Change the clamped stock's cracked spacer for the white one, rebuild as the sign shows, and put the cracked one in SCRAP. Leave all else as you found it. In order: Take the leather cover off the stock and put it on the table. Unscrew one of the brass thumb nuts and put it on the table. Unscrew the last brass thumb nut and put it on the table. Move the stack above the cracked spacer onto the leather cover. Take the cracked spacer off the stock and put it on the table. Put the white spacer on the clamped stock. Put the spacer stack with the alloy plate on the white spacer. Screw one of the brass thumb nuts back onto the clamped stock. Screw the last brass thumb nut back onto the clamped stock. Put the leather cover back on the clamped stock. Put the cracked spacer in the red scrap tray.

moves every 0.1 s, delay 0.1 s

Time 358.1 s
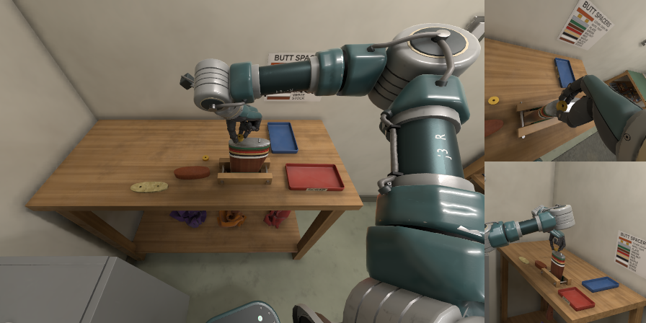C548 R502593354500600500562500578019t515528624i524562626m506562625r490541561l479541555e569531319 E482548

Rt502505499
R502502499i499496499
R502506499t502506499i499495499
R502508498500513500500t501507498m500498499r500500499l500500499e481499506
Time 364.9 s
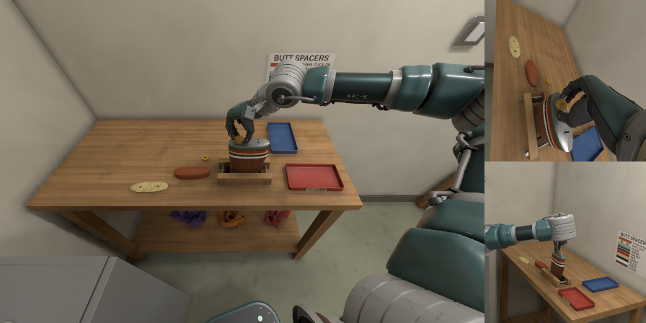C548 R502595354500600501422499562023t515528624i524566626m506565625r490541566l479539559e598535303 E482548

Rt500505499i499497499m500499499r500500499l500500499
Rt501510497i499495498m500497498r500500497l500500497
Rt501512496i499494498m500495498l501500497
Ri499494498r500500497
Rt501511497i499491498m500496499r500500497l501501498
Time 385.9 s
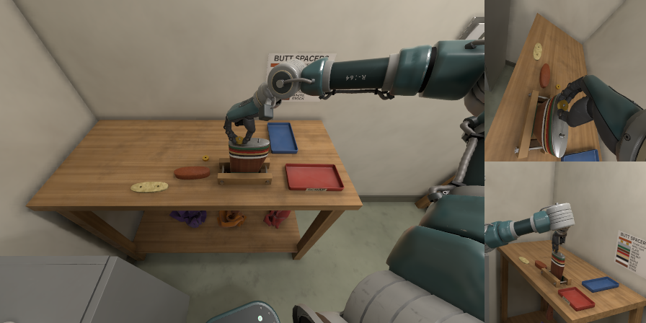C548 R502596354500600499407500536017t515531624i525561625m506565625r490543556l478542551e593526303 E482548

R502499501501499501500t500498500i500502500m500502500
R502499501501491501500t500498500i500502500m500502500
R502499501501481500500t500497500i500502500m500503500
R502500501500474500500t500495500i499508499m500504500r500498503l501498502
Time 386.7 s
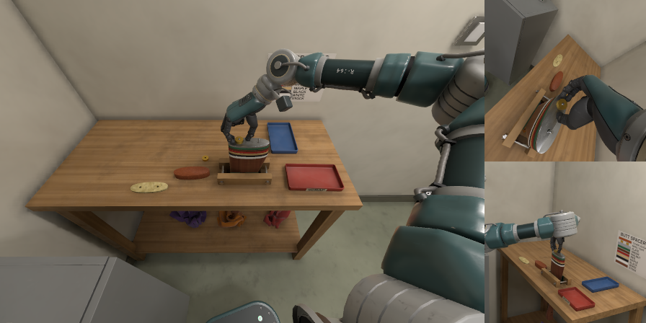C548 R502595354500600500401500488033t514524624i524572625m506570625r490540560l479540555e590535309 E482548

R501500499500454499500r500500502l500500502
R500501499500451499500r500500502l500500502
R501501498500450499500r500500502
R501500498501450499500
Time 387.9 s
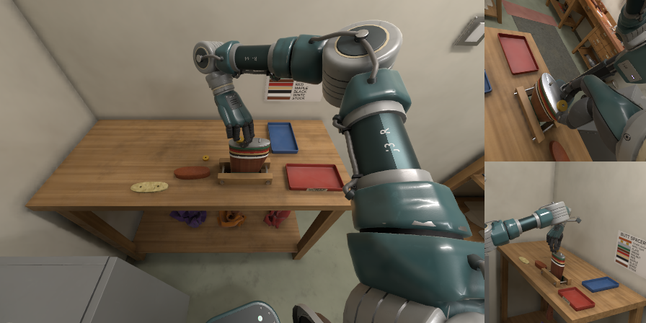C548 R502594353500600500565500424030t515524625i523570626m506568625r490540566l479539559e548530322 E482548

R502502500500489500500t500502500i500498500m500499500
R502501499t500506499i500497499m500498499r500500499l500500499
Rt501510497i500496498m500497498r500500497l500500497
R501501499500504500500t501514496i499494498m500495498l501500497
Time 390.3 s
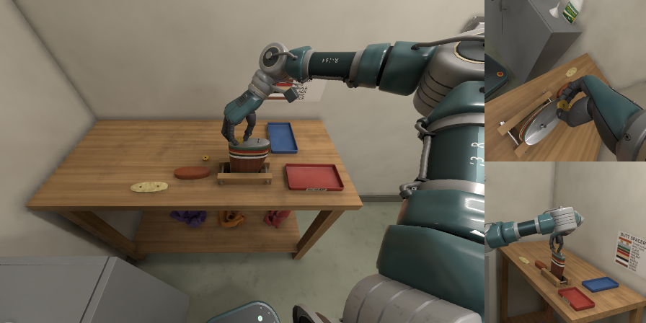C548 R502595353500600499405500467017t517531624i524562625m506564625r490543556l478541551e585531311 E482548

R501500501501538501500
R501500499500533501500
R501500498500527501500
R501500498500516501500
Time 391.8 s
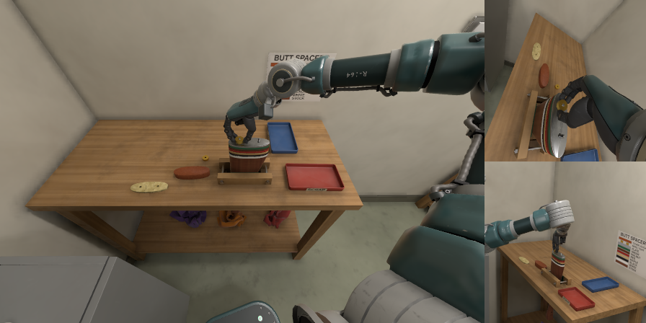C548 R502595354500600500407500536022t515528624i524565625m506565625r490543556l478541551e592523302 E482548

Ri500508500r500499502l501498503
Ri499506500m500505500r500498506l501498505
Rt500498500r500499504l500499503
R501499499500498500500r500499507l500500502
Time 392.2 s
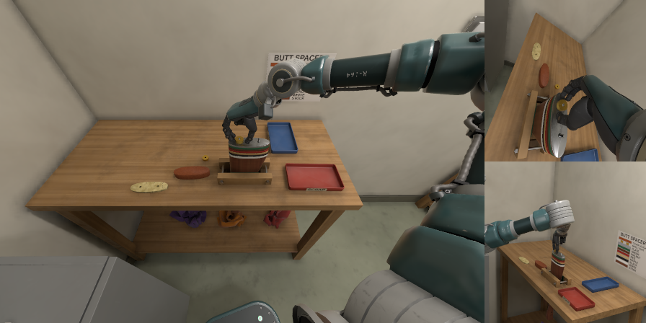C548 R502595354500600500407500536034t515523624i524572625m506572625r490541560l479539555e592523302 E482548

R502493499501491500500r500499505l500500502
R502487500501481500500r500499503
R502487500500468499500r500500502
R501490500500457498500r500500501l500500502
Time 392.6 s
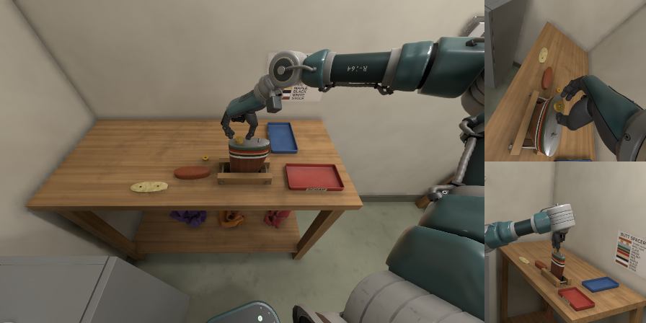C548 R502591354500600500401500517035t515522624i523573625m506572625r490540565l478539557e593526303 E482548

R499494500500450499500
R498496501500446500500
R497497501500445499500l501500501e445507531
R497498500501445499500
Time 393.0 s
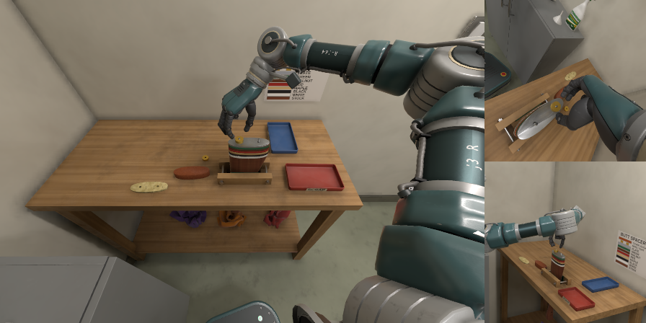C548 R501588354500600500416500446035t515522624i523573625m506572625r490540566l478539559e583534313 E482548

R496499500501445499500
R497501501501445499500
R496501502501447498500
R497501501501450498500e441499508
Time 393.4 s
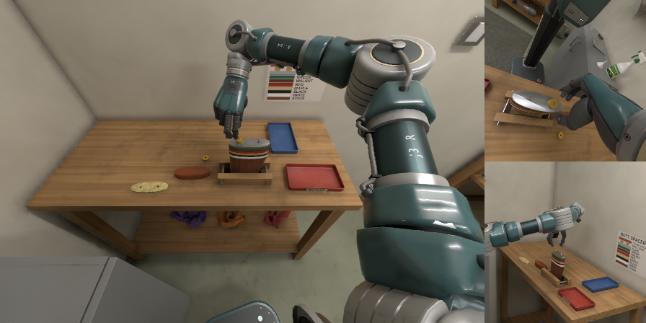C548 R499588355499600500481500402035t515522624i523573625m506572625r490540566l479539559e562536322 E482548

R497501501501450498500e440481499
R497500502502447499500e442471492
R496499502502445499500e452476490
R497500502502444499500e467487493
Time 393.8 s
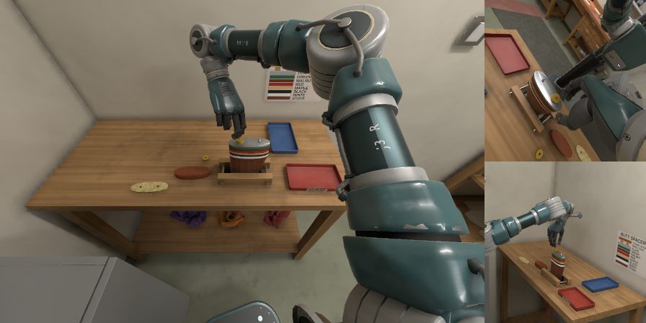C548 R496587357499600500562500421035t515522624i523573625m506572625r490540566l479539559e539525320 E482548

R497500503502445499500
R497500503501445499500
R496500502501445499500
R495500501501445500500e504488495
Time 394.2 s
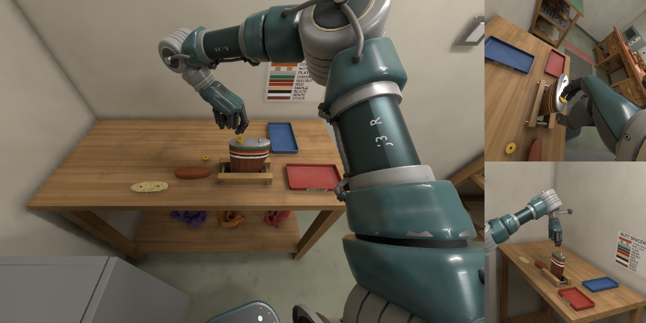C548 R494587358500600500600500491035t515522624i523573625m506572625r490540566l479539559e539519317 E482548

R496500501501445500500e511488494
R496499502501445499500
R496499502501445499500
R495499503501445500500
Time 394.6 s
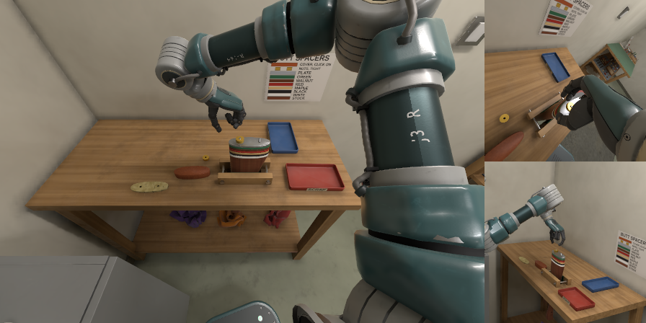C548 R492587360500600500581500558035t515522624i523573625m506572625r490540566l479539559e546514315 E482548

R494499503501445500500
R492499504501446500500e533509499
R484501509501456500500e515511503
R471502517501473500500e485512511
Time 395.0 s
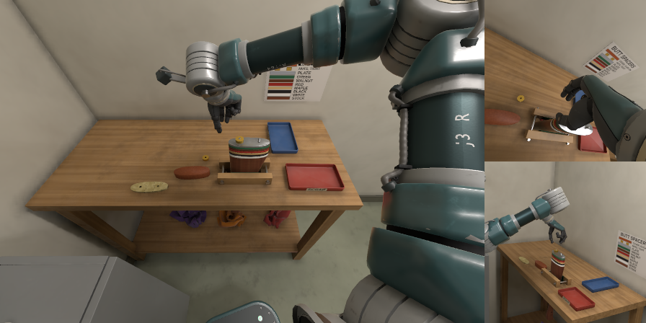C548 R488587362501600500516500599035t515522624i523573625m506572625r490540566l479539559e562515313 E482548

R463512522500488501500e463515517
R463527521
R473541516
R484550510
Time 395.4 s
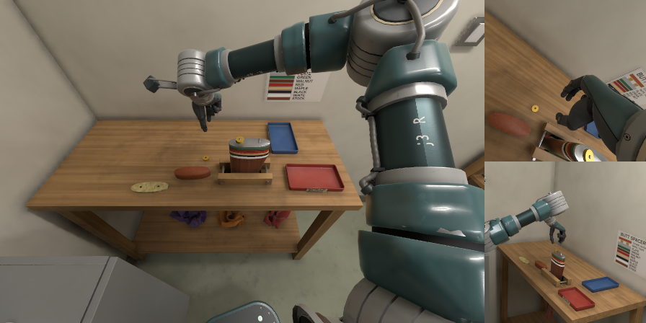C548 R473595371500600500498500600035t515522624i523573625m506572625r490540566l479539559e554520318 E482548

R493555504
R498557501
R500552500
R501543499
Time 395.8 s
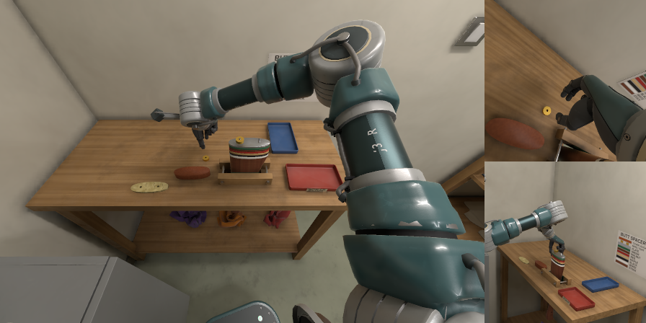C548 R469618373500600500499500600035t515522624i523573625m506572625r490540566l479539559e545532323 E482548

R502529498
hold
R501502499
hold
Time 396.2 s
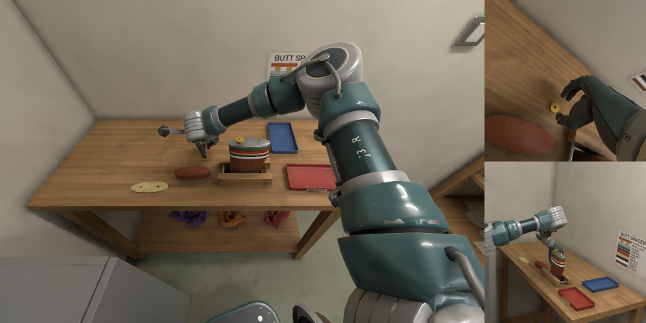C548 R469628373500600500499500600035t515522624i523573625m506572625r490540566l479539559e543539325 E482548

hold
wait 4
R501512500
R501522500e493525504
R501524499e493527504
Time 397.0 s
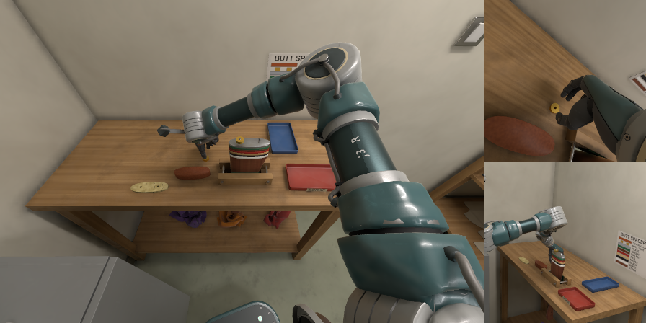C548 R469631373500600500499500600035t515522624i523573625m506572625r490540566l479539559e542543326 E482548

R502516499
R501508498
R502502499500500500500
R502501499
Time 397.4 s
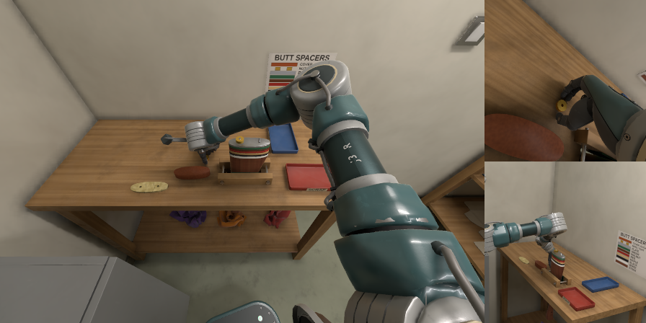C548 R469636373500600500499500600035t515522624i523573625m506572625r490540566l479539559e542546326 E482548

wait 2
Rt500499500
Rt500504500i500496500m500496500
Rt500509500i500490500
Rm500495500
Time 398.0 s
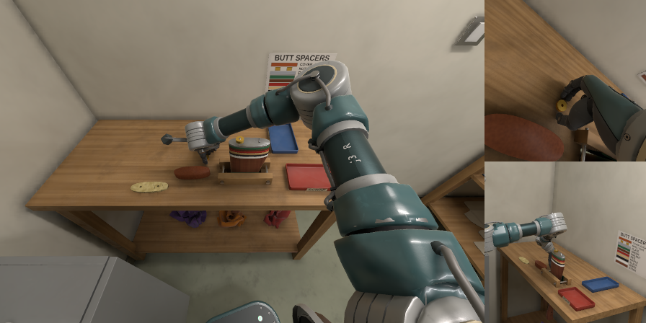C548 R469636373500600500499500600029t515525624i523569625m506569625r490540566l479539559e542546326 E482548

Rt500503500i500496500m500496500
Rt500503500i500498500m500495500
Rt500499500i500499500m500501500
Rt501504499i500498499m500500499r500500499
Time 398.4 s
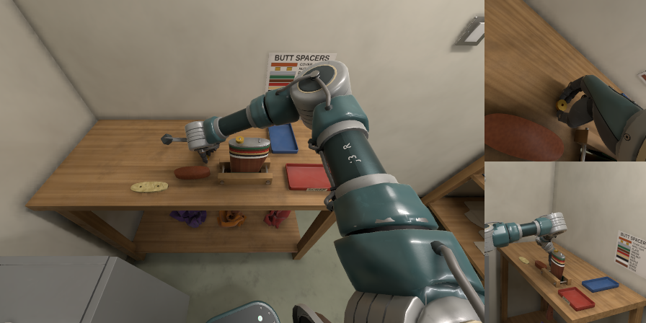C548 R469636373500600500499500600022t515528624i524564625m506565625r490540566l479539559e542546326 E482548

Rt501508498i500496499m500499499r500500497l500500497
R502497499m500497499
R502490499r500500497l501500497
R501483499i499494499m500498500r500500497l501501498
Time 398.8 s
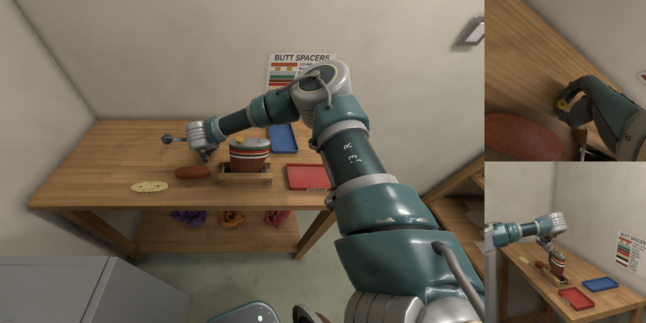C548 R469635373500600500499500600019t515530623i524564625m506564624r490540563l479539557e542546326 E482548

R501481499t501505499l501501498
R501486499r500500497l500500498
R501493499t501506499i499493498m500498500r500500497l500500498
R502499499
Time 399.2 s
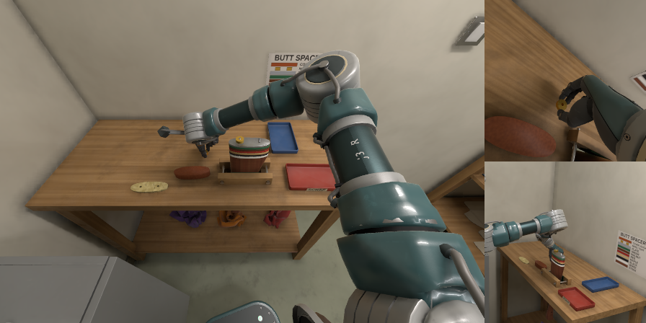C548 R469629373500600500499500600018t514530624i524564626m506563624r490540560l479540554e543542326 E482548

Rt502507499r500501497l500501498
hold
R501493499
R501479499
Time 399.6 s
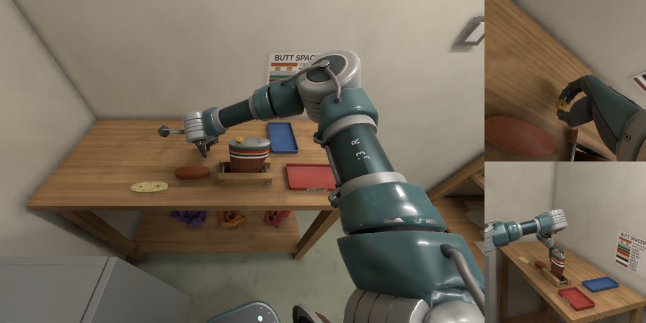C548 R469628373500600500499500600018t515530624i524563626m506562624r490541557l479541552e543542326 E482548

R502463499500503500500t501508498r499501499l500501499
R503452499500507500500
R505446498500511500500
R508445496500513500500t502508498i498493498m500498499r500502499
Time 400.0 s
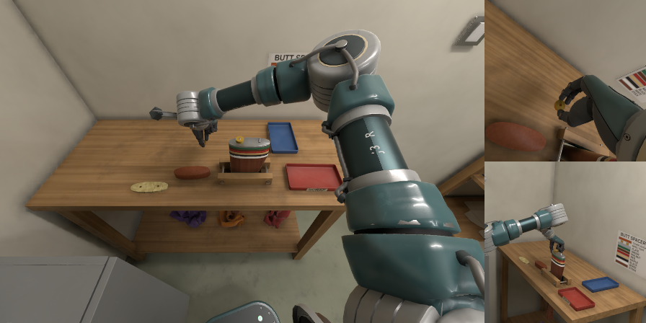C548 R469612373500600500506500600012t515534623i524560625m506561624r490542556l478542551e545535324 E482548

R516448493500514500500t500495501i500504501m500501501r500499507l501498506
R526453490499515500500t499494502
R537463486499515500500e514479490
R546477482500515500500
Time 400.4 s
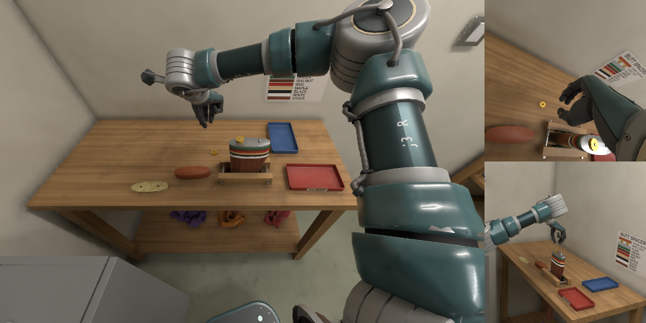C548 R479589369499600500529500596016t515531624i523562625m506562625r490541563l479540557e552521318 E482548

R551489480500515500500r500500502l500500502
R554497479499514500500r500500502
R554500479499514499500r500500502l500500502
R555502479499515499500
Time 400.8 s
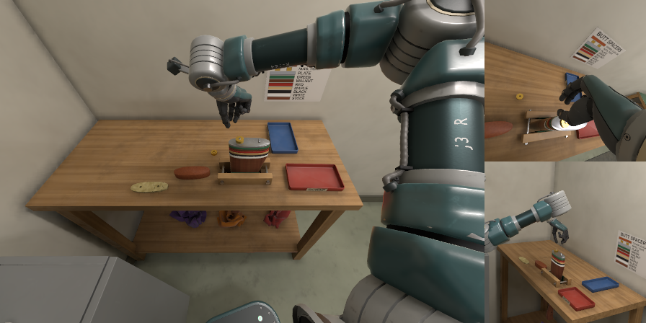C548 R498585361499600500546500589016t515531624i523562625m506562625r490541565l479540558e565518314 E482548

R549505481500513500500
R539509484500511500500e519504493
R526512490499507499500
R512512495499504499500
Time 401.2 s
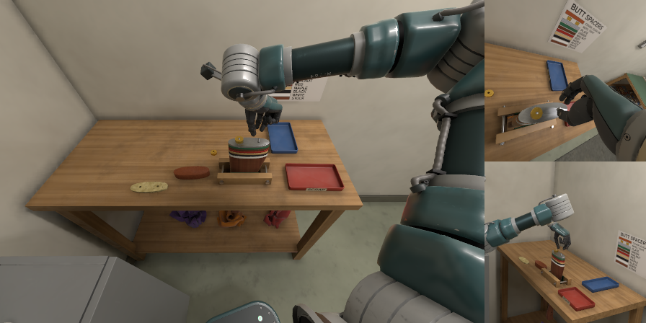C548 R516588354500600500562500578016t515531624i523562625m506562625r490541565l478540559e580519308 E482548

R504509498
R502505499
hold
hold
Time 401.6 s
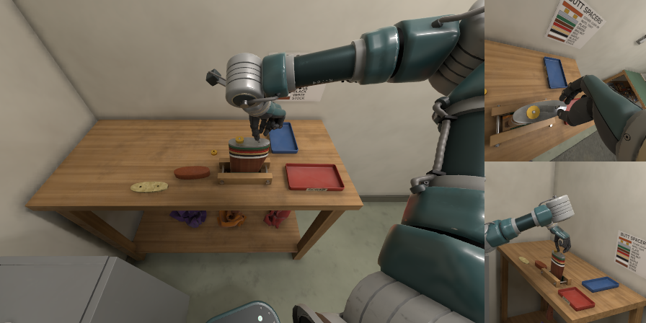C548 R517590354500600500563500578016t515531624i523562625m506562625r490541565l478540559e580520309 E482548

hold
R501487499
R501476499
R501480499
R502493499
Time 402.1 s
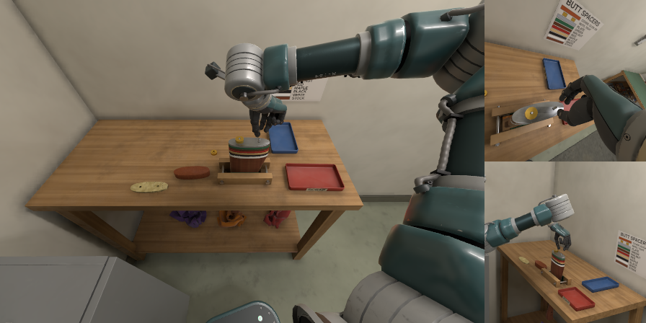C548 R517585354500600500563500578016t515531624i523562625m506562625r490541565l478540559e581518307 E482548

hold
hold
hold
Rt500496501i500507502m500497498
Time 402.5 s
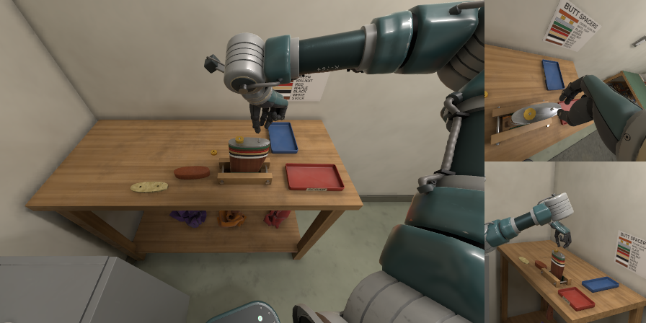C548 R517583354500600499563500578016t515531624i523562625m506562625r490541565l478540559e581518307 E482548

Rt500484502i498519503m499486486
Rt500468501i497531501m499480467
Rt500465499i494530499m499488459
Rt501475497i495524496m501496466
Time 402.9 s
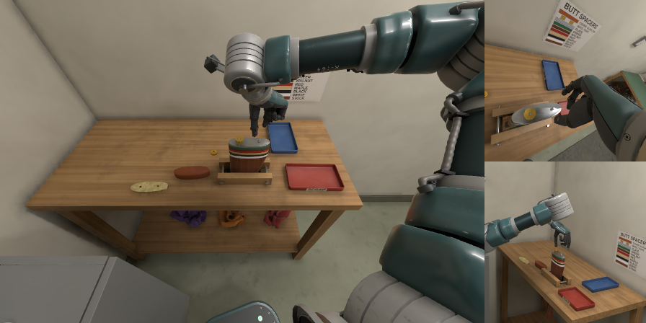C548 R517583354500600500563500578041t515509627i521587628m505544601r490541565l478540559e581518307 E482548

Rt501485497i495513497
Ri497507498m501500493
hold
R500501500t499505501i499497501
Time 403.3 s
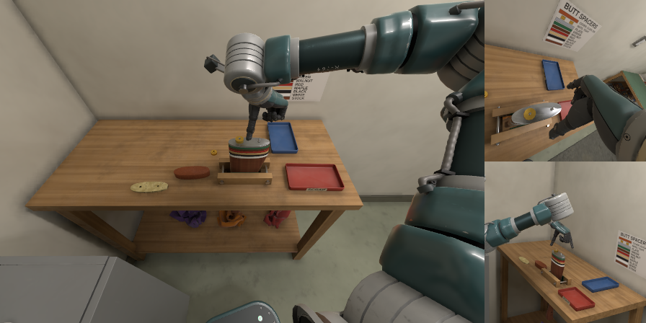C548 R517583354500600500563500578071t516489623i515605624m506544575r490541565l478540559e581518307 E482548

R492501505501502501500t500511501i500492502m500500499
R482501511502503502500t500514500i500486501
R472502516502505502500t500512496i500487498
R466502520502507502500t500510491i500490494
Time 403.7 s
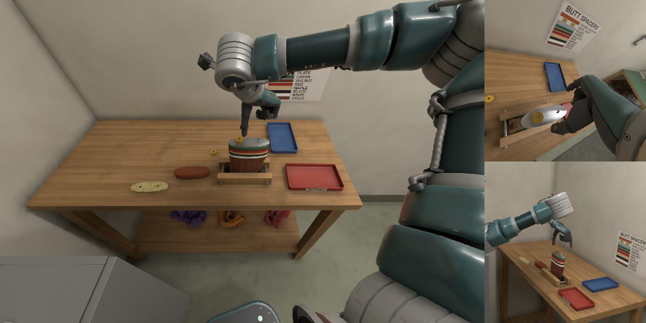C548 R512583357499600501566500576053t516501624i515593626m506544574r490541565l478540559e576518309 E482548

R463502521502507503500t500512483i500490486e449500518
R463502522503507503500t501510486i501489484
R464501522503507503500t500511491i501490489
R464502521503507503500t500504497i501497495
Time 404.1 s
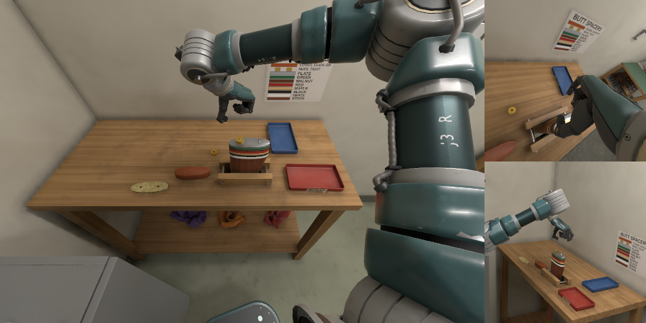C548 R496584367496600505573499568031t516515608i516578610m506544574r490541565l478540559e559517315 E482548

R465503521503507503500t500504499i500497499
R467506520503506503500t500500499
R472512516504506504500t500503499i500496499m500500497r500500498l500500498
R479519512505505504500t500499500i500499500m500499500r500499501l500499500
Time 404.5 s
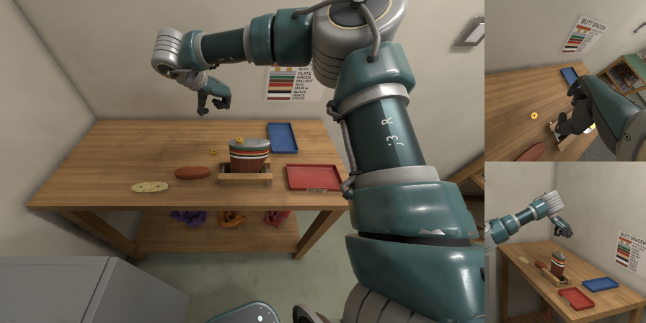C548 R480586377493599510580500560025t516520606i516574607m506544574r490541565l478540559e541521319 E482548

R488527507506504504500t500501500i500498500m500499500r500499500
R495535503506504504500i500500501m500500502r500500502
R500541500506503505500i500498500r500501500e493532510
R502545498506503505500t500503500i500496499m500500498r500501498l501501498e496535510
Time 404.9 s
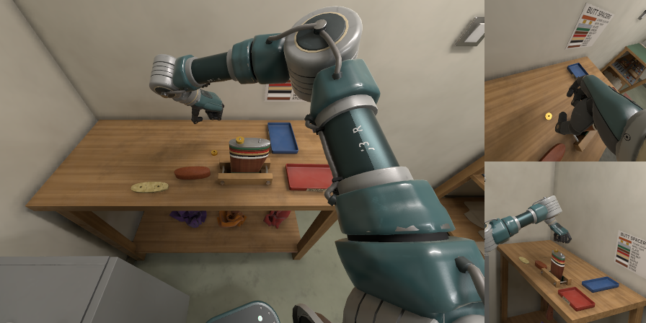C548 R475598380488598519583499555022t516521606i517573608m506543574r490540566l478539559e534528321 E482548

R504546497506503505500t501500500i500501500m500500501r500500501l501500500
R502544497506502504500i500502500m500500501r500500501
R502540497505502503500t500499500m500500501
R502536498503501502500
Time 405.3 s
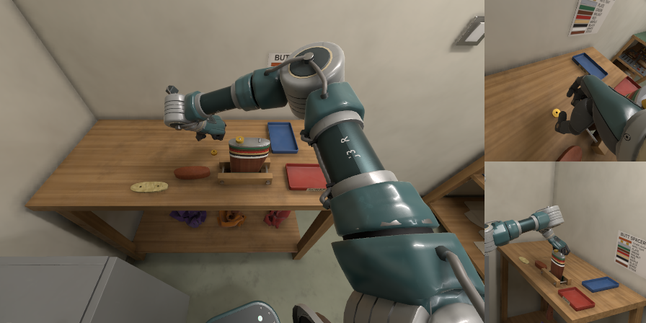C548 R475619380483594528586500552022t517521606i517573607m506543575r490540566l479539559e534541325 E482548

R502533499
R502529499e491527502
R501524499e492529502
R502519499e492524501
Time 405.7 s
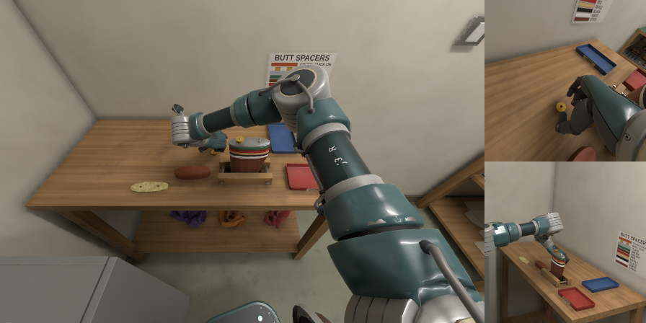C548 R475632380483594529586500552022t516521606i517573607m506543574r490541566l479539559e533550326 E482548

R502511499
hold
hold
hold
hold
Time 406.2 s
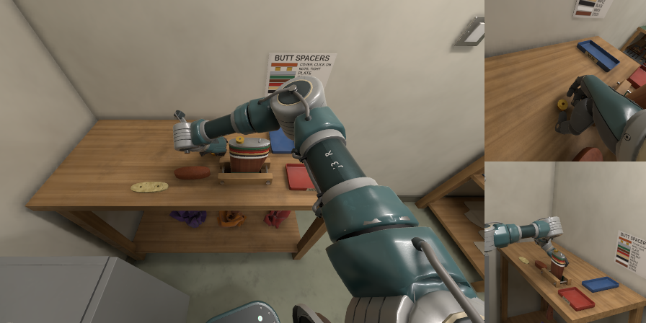C548 R475634380483594529586500552022t516521606i517573607m506543574r490541566l479539559e533553326 E482548

R504508502500503501500
R506516504500506501500
R505517503
R503512501500502500500
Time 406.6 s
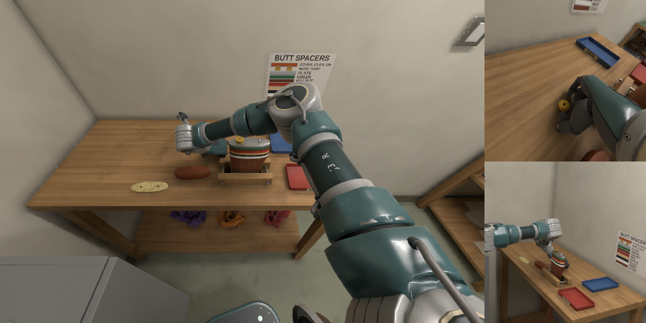C548 R476639381483594530588500547022t516521606i517573607m506543574r490541566l479539559e532556326 E482548

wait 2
R501502498
Rl500501501
Rt501502500i500498501
Rt501505500i500496501
hold
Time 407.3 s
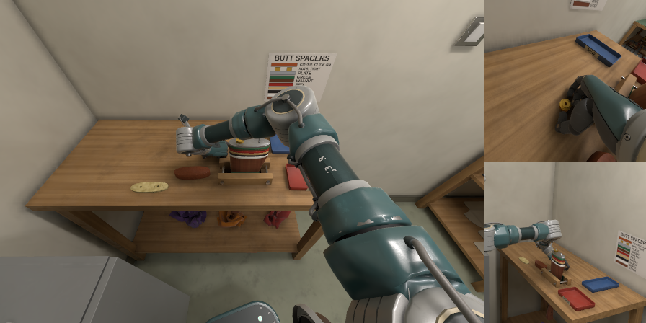C548 R476640382484594530588500547022t517521606i517573607m506543574r490541566l479539560e531557326 E482548

Ri500496500
Ri500496500
Rt500501500i501496500
Rt500502501i501496501
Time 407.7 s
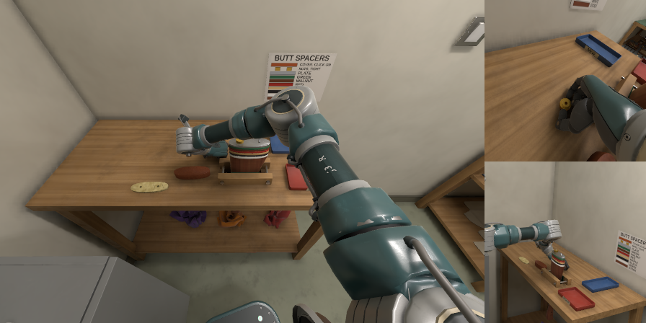C548 R476640382484594530588500547014t517526606i517567607m506543574r490541566l479540560e531557326 E482548

Rt500503501i500496501
Rt500504500i500498500
Rt500500499l500500499
Rt500502498i501497498m500500498r500500498l500500498
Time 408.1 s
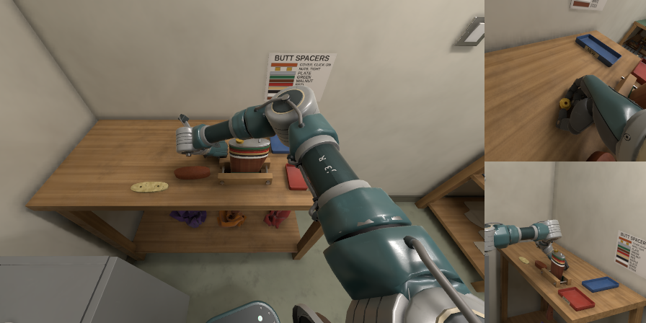C548 R476640382484594530588500547011t518528607i518565608m506543574r490541566l479540560e531557326 E482548

Rt500503498i501496498m500500497r500500497l500500497
R502501499m500500497r500500497
R501498499t500504499i500495499m500500497r500500497l501500497
R501496499m500500497r500500497
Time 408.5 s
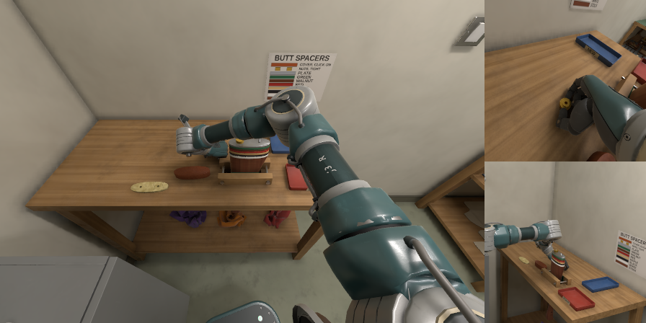C548 R476640382484594530588500547011t518528606i518565607m506543571r490541563l479540557e531557326 E482548

R501493499t499503499i500496499m500500497r500500497l501501498
R502491499t499501499i500497499m500500497r500500497l500500498
R502490499r500501498l500501498
R502490499m500501499l500500499
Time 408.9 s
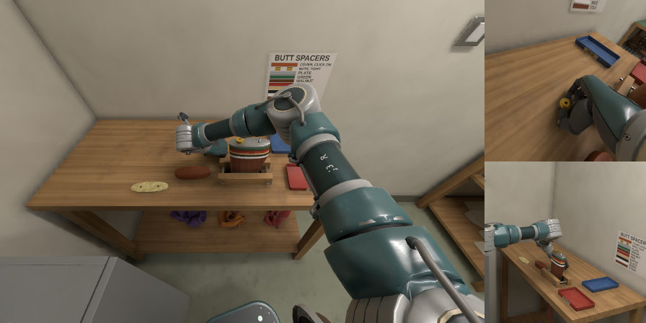C548 R476638381484594530588500547011t518528606i517565608m506543567r490540560l479540554e532555326 E482548

R502493499r500501500
hold
hold
R500499499498497498500
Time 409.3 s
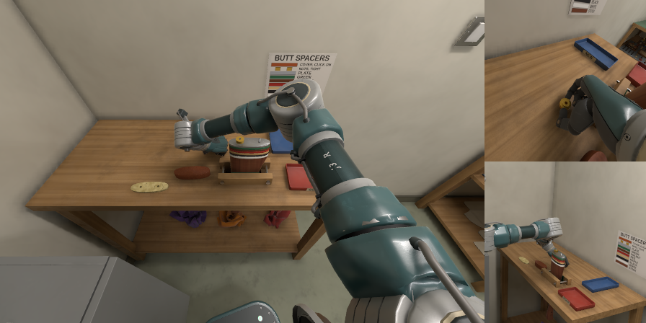C548 R476635381484594530588500547011t518528606i517565608m506544567r490541559l479540554e533554326 E482548

R499499500495493496500
R497498500492489494500m500500501r500500501l500500501
R497499500490487493500
R496498500490487492500
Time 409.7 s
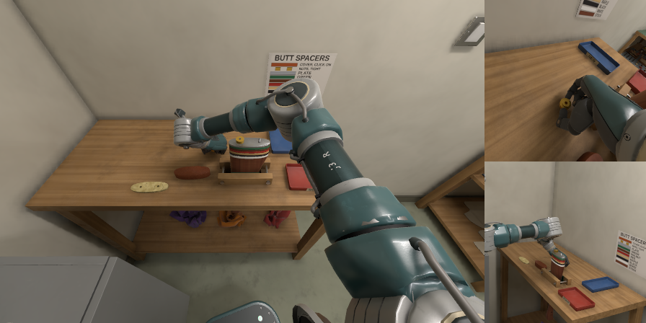C548 R475635381486597522584499555011t517528606i517565608m506544567r490541560l479540554e532554326 E482548

R496498500490486491500
R496498500491486491500
R497499500491487490500
R497499500492487490500
